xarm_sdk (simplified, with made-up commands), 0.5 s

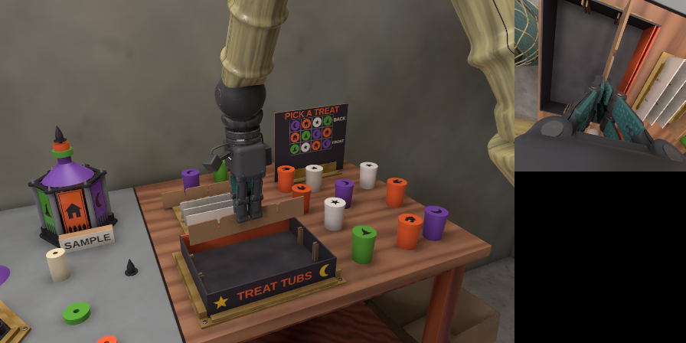R 509 -523 919, -2 -2 -100, 65 -76 0, 2. Base. Camera 288 124 1302, 27 -87 -40, -96 -29 -1
arm.set_servo_cartesian([509.1, -522.5, 918.9, 180.0, 1.8, 40.3])
arm.set_gripper_position(16)
base.move(0.0, 0.0, 0.0)

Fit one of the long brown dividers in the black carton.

arm.set_servo_cartesian([468.5, -475.9, 911.8, 180.4, 2.6, 40.3])
arm.set_gripper_position(0)
base.move(-0.3, 0.0, 0.0)
